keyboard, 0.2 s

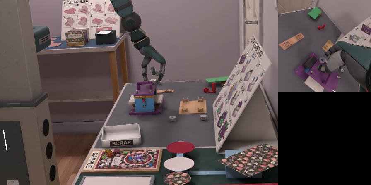R 12 488 1721, -24 97 1, 97 24 -6, 18, tips 15 24 124, 15 71 126, 6 43 74. Base. Camera 591, -2 30 95, 100 8 0

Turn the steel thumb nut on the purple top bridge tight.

> a3 s5 e1 j1 x1
